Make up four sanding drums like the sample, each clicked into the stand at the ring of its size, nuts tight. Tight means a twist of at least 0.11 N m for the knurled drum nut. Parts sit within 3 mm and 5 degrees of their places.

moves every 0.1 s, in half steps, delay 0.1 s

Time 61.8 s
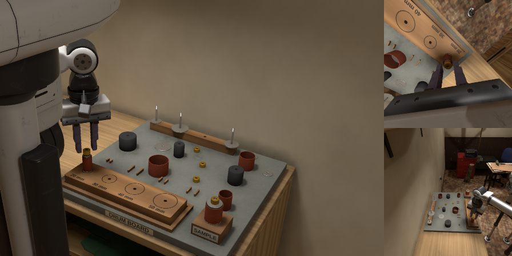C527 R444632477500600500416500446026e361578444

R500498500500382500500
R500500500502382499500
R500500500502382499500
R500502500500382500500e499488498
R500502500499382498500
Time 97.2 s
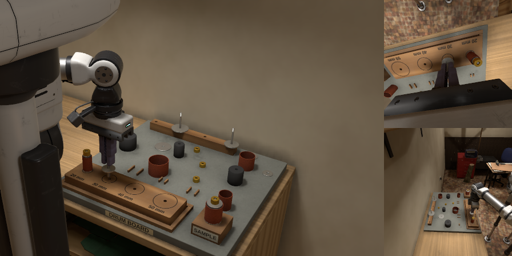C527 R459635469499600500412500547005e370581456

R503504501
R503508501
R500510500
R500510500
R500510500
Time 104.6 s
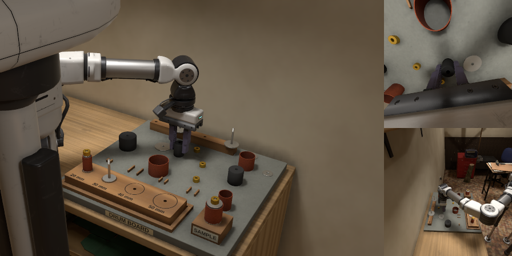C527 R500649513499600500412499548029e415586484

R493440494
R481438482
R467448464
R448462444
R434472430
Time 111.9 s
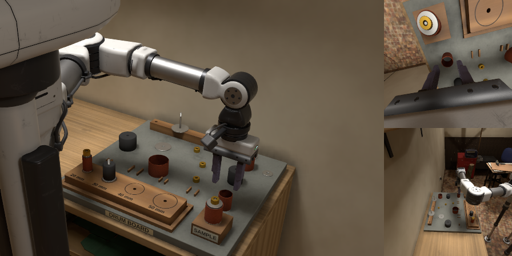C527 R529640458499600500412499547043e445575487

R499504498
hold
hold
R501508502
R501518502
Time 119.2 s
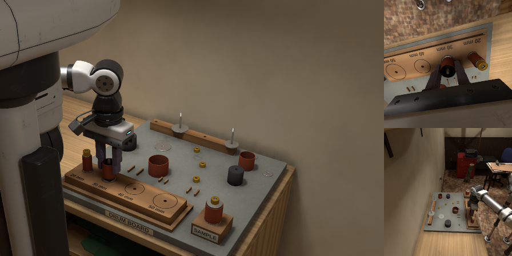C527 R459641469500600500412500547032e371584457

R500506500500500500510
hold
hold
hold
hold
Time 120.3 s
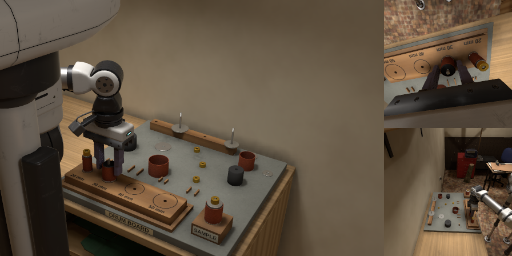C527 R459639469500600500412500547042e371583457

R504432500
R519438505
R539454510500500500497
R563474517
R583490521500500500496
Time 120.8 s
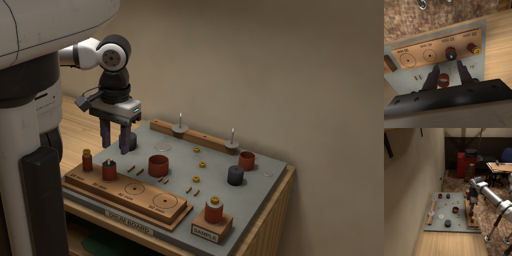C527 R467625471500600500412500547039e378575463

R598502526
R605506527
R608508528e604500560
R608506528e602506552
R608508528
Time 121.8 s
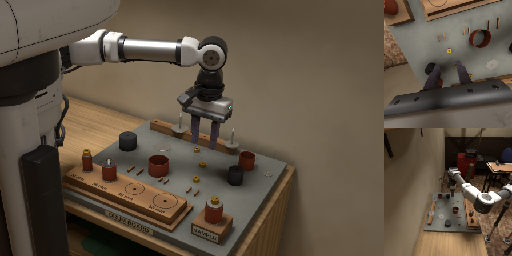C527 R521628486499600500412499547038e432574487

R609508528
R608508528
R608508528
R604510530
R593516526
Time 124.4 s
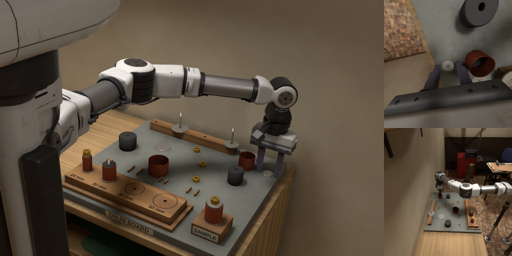C527 R561654497500600500412500547038e473587480

R500500500500500500484
hold
hold
hold
hold
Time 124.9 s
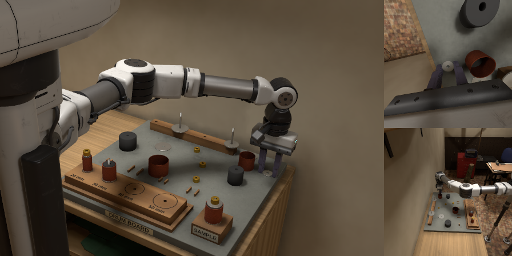C527 R561654497500600500412500547027e473587480

hold
R500488500
R500472500
R498452501
R493442499
R476442495
R456452488
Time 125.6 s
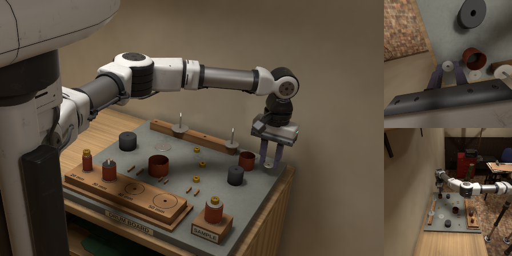C527 R560646497500600500412500547027e472583481

R430466484
R414478476
R400484473e398498521
R392486472e391498516
R388488471
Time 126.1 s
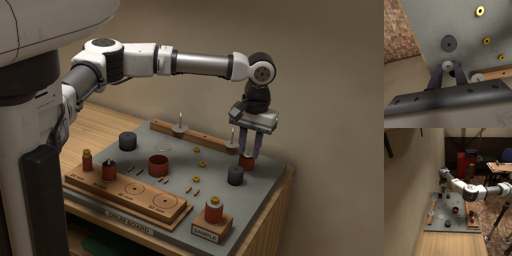C527 R543638492500600501412500547027e453578486

R388488471
R390488471
R390488471
R387488470
R387488470
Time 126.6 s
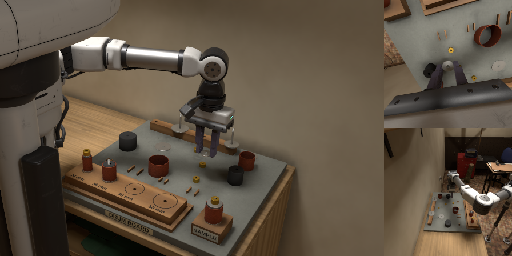C527 R512634483500600500412500547027e419576485

R388488471
R390488471
R390488471
R390488471
R391488473
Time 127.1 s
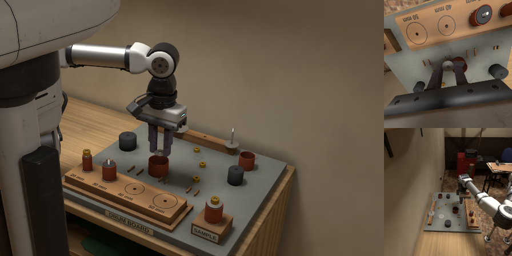C527 R483631475500600500412500547027e390575473

R395490473
R410496477
R429504482501500502500
R456512488
R478516494
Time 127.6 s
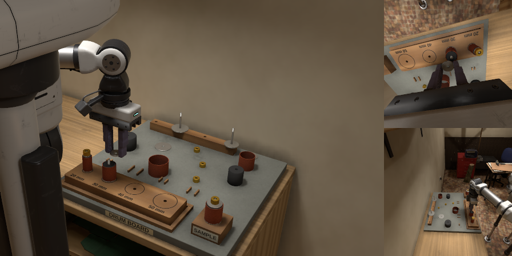C527 R462629470500600500412500547027e373576459

hold
R500504500
hold
hold
R501502502
R501504502
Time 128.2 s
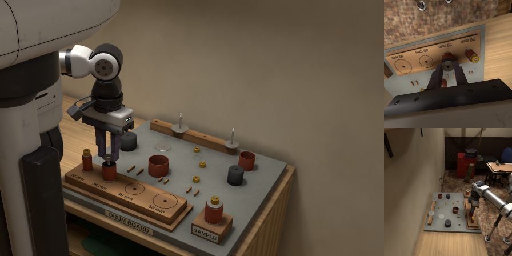C527 R459632469500600500412500547027e370577456

R501506502
R500510500
R500512500
R500512500
R500512500
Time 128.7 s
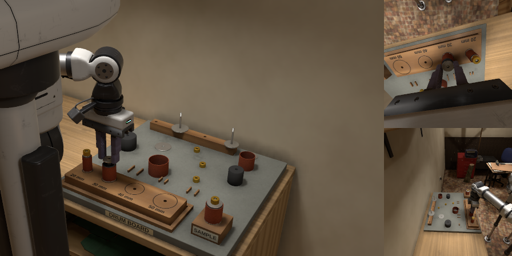C527 R459634469500600500412500547027e371578456

R500512500
R500508500
R500504500500500500511
hold
hold
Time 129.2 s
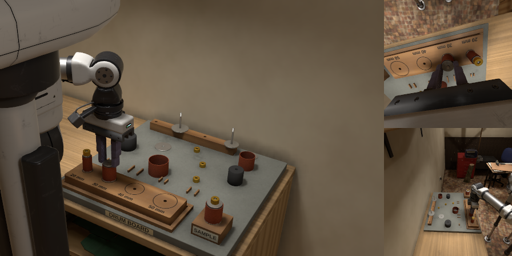C527 R459636469500600500412500547027e371579456

hold
hold
hold
R500486500
R500470500
R504454500e504484505
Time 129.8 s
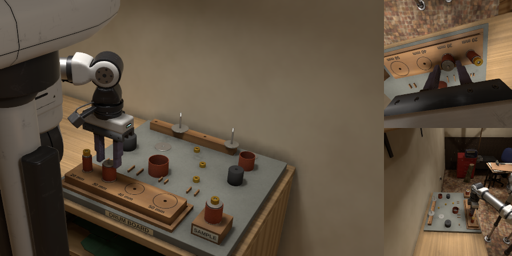C527 R459634469500600500412500547038e371578456

R512448502500498500489
R532458508500484500500
R551476513498470501500
R576496520500462500500
R593512524500460500500
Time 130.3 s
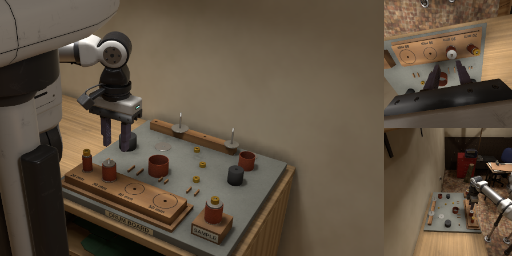C527 R465625471499600500407499537038e376573462

R602520526500460500500
R604524525499460498500
R604524525501460497500
R602524526501460497500
R600524525502460499500
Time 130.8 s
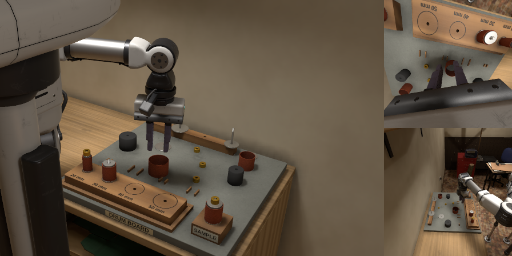C527 R493630478499600499400499499027e406570480

R593526524502460499500
R573532519502460499500
R552538515499460498500
R527534508499460498500
R510524502501464497500
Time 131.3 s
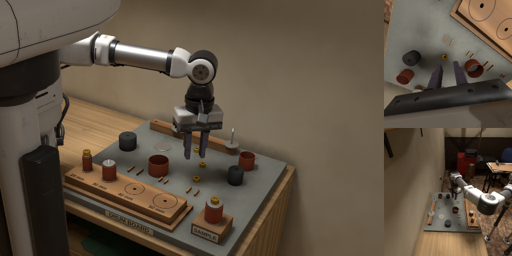C527 R511637483499600500405499467027e422572485

R503512501502476499500
R500504500
hold
hold
R498510501
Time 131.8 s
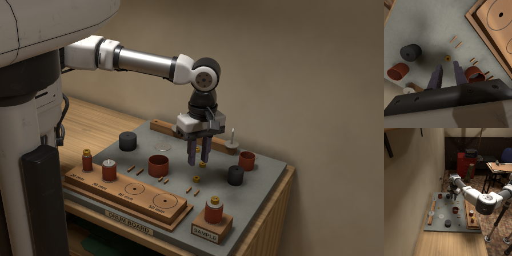C527 R513640483499600500413500451027e423573485

R498524501
R500540500
R500550500
R500548500
R501538502
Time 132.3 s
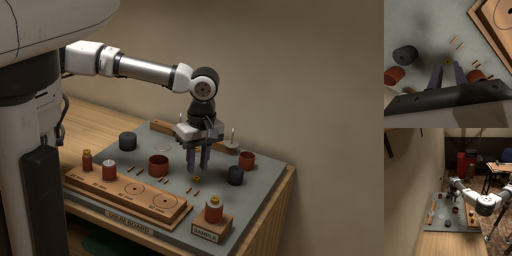C527 R512649483499600500413499451027e424578486

R502526499
R500518500
hold
hold
R500500500500500500483
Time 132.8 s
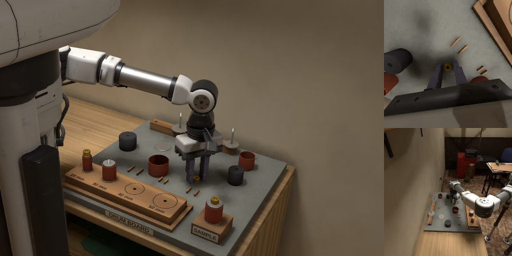C527 R512654483500600500413500451027e424580486

hold
hold
hold
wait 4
R500488500
R500474500
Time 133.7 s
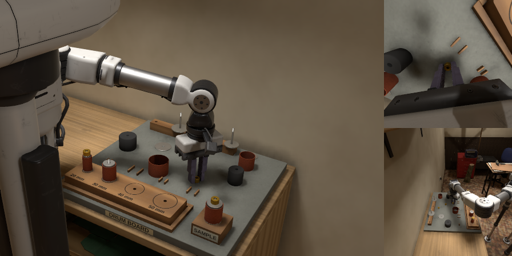C527 R512654483500600500413500451017e424580486

R497454499e495482498
R495442498500498500500e488476497
R480440493500484500500e475470493
R461446490500468500500e459472489
R435460484500460500500e436476482
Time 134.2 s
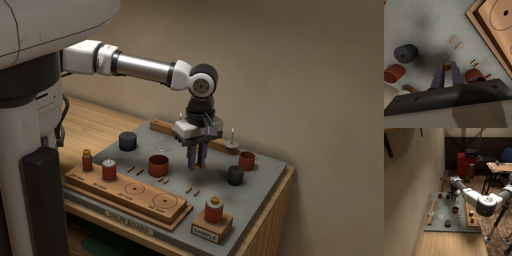C527 R510641482500600500416500445017e419573485

R415470479500460500500
R403476476498460501500
R398476474498460501500
R395478473498460501500
R395480473500460500500
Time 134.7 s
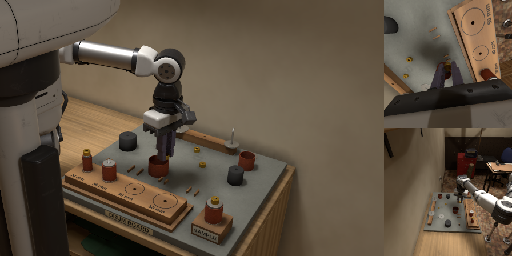C527 R490634477500600500438500421017e400569477

R398480474499458503500
R403482476499458503500
R417488479498460501500
R434496482500462500500
R459506489500476500500
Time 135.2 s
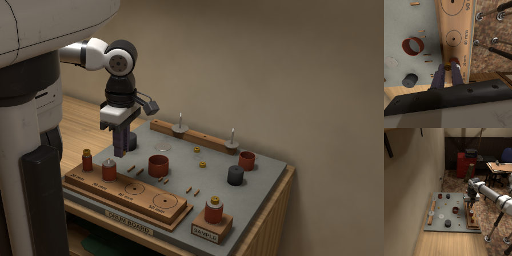C527 R465629470500600500471500404017e376565459

R481514495500482500500
R496512500498452501500
R500504500500412500500
R500500500500388500500
R500500500500386500500
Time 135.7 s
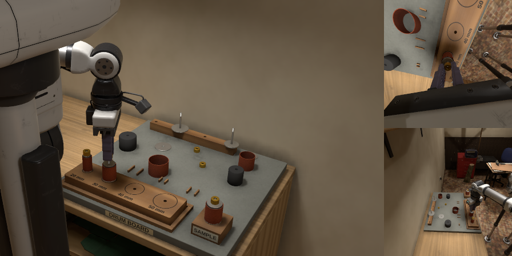C527 R459631469500600500512500401017e371563454

R500500500500396500500e507478497
R501500502500414500500
R500500500500448500500
R500500500500478500500
hold
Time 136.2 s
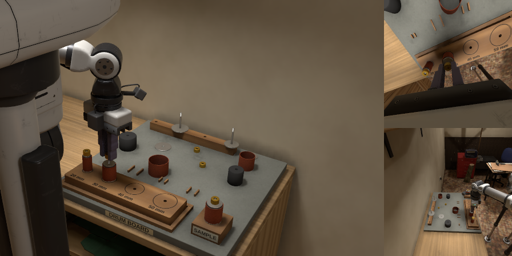C527 R459631469500600500581500441017e372557453

hold
hold
R500502500
R500504500
R502508499
R500512500
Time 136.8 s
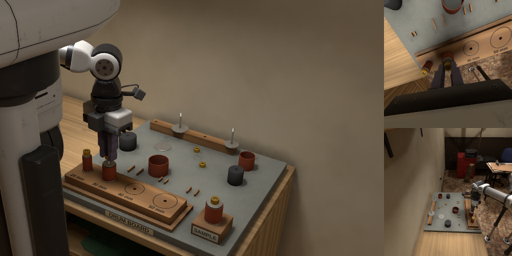C527 R459632469500600500581500442017e372558453

R500512500
R500508500
hold
hold
R500502500500546500500
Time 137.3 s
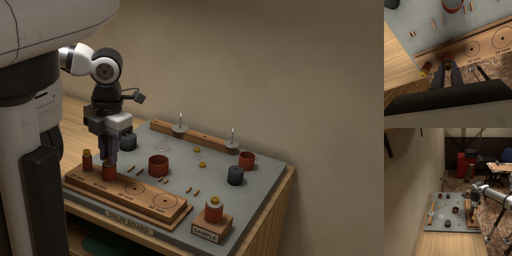C527 R459634469500600500581500442017e372558453

R500502500500592500500
R500502500500616500500
R500502500500620500500
R500502500500620500500
R500502500500620500500
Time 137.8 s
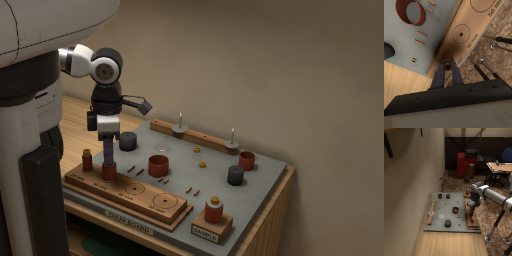C527 R459634469500600500512500401017e371563454

R500502500500618500500
R502502499500618500500
R501502497500620500500
R499502498498620501500
R499502498498620501500
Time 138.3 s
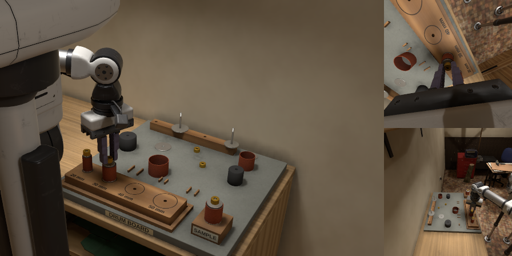C527 R459634469500600500414500448017e371569455

R499502498498620501500
R499502498500620500500
R499502498500618500500e499528503
R499502498501618502500
R499502498501618502500
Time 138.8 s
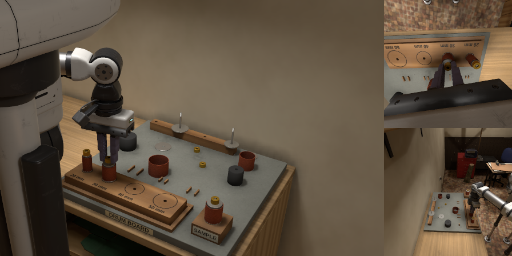C527 R459634469500600500412500548017e370575456

R499502498499616503500
R497502499498606501510
R497502499500570500509
R497502499500526500500
R497500499501464502500
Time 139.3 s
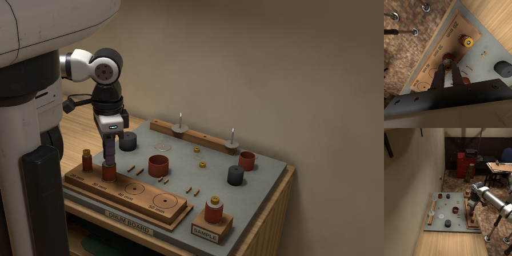C527 R459634469500600500465500594019e370578456

R500500500500414500500
R500500500500388500500
R500500500500382500500
R500500500500382500500
R500500500500382500500e499486498
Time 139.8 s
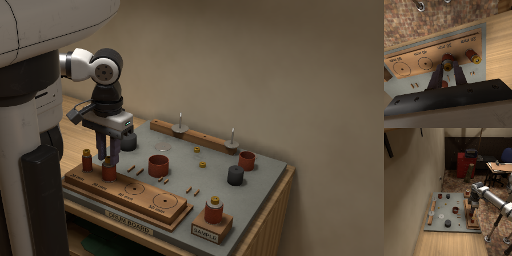C527 R459634469500600500408499540026e370575456

R500500500500382500500
R500498500500382500500
R500498500500382500500
R500500500499382498500
R500500500499382498500e500486496
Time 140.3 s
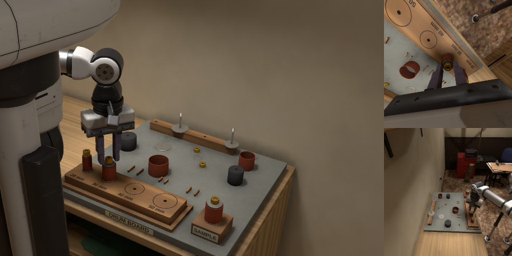C527 R459634469499600500426499433026e371569455

R500500500500382500500
R500500500500382500500
R500500500500382500500
R500500500502382499500
R500500500500382500500
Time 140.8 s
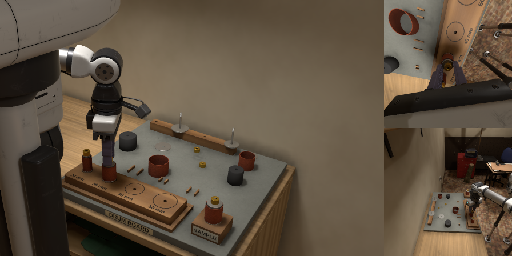C527 R459634469500600500511500401026e371564454

R500500500500382500500e503480497
R500500500500382500500
R500500500500382500500
R500500500500382500500
R500500500500382500500
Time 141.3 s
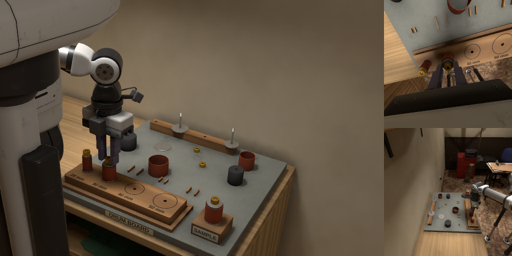C527 R459634469500600500591500459026e372558453

R500500500500382500500e502496499
R500498500500382500500e499514503
R500498500500382500500
R500500500500382500500
R499500498501386502500e508480499
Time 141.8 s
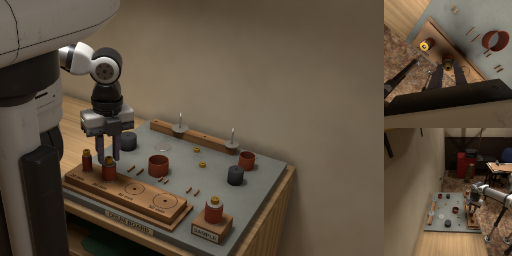C527 R459634469500600500574500567026e373554452

R500500500501400502500e498514505
R500500500500420500500
R500500500500452500500e496510502
R500500500500482500500
R502500499
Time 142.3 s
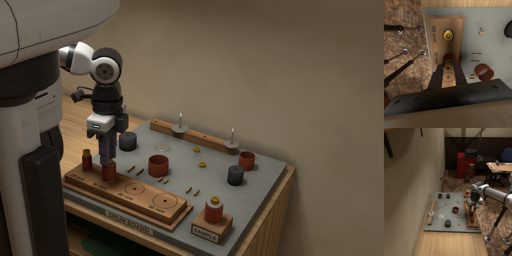C527 R459634469500600500525500597026e373555453

R500500500500502500484
hold
R500500500500500500500
hold
hold
hold
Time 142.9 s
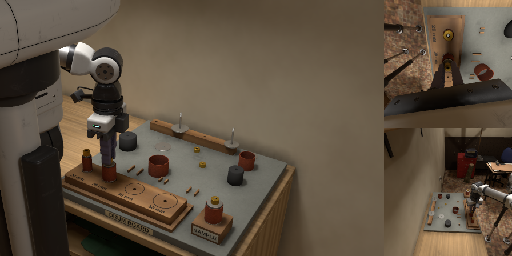C527 R459634469500600500525500597016e373556453

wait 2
R500500500500546500500
R500500500500594500500
R500500500500616500500
R500500500500616500500
R500500500500618500500
